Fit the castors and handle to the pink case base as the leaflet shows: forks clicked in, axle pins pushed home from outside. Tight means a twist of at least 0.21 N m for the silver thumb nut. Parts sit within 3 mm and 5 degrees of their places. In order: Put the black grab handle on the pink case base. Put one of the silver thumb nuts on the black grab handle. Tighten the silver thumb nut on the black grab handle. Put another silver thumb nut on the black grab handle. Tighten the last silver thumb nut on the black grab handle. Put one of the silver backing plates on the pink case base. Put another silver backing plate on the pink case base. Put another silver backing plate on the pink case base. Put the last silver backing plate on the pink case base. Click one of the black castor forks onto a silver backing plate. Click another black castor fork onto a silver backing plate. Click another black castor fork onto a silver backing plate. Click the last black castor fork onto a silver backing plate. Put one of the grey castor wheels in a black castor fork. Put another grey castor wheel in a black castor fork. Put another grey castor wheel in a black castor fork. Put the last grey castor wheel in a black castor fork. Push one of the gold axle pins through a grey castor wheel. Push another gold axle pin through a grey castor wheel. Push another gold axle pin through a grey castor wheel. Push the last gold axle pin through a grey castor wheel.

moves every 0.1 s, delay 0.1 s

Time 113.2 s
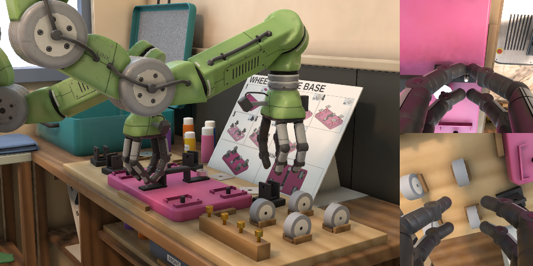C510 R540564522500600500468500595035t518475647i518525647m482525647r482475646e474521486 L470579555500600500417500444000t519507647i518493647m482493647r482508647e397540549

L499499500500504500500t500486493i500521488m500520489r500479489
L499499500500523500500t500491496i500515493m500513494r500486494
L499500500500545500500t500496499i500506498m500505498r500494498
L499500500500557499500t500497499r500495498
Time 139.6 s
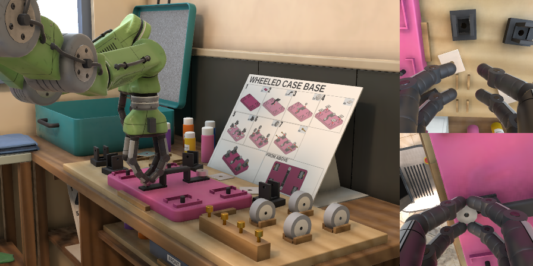C510 R470578555500600500592500540000t518493647i518508648m482508647r482493647e442512482 L456564624500600500445500583024t519520646i518480647m482480647r482520647e405529572

R500500499500523500500t500523485i500467476m500465477r500532477e500500500
R500500499500546500500t500520487i500471480m500468480r500529481
R499500498500558500500t500523486i500467477m500465476r500532478
R499500498500560500500t500526483i500464473m500462472r500535473
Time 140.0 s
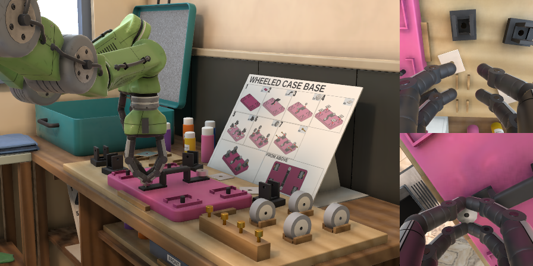C510 R470578555500600500600500499000t519495645i518505645m482506645r482496645e443512483 L456564624500600500445500583024t519520646i518480647m482480647r482520647e405529572

R499500499500560500500t499528481i500461469m500459468r500538469
R500500499500560499500
R500500499500560499500
R499500499500561500500t500528481
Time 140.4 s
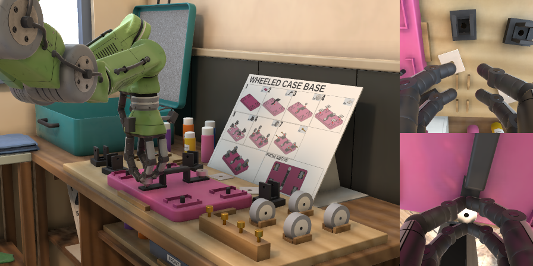C510 R470578555500600500565500424000t519495645i518504645m482505645r482496645e442516482 L456564624500600500445500583024t519520646i518480647m482480647r482520647e405529572

R499500499501561500500
R500500499500560500500
R499500499500560500500e500504501
R499500499500561500500
